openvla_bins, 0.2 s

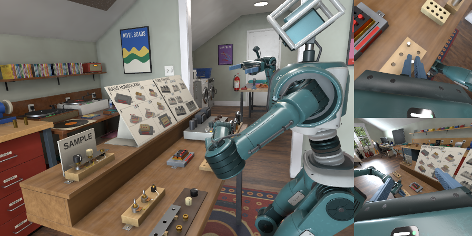R 316 -247 1169, -88 27 -38, -45 -31 84, 110. L 180 172 1055, 2 62 78, 100 -6 2, 9. Base. Camera 458, -5 -97 -23

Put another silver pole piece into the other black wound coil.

128 128 128 128 128 128 255 128 128 128 128 128 128 0 128 128 128
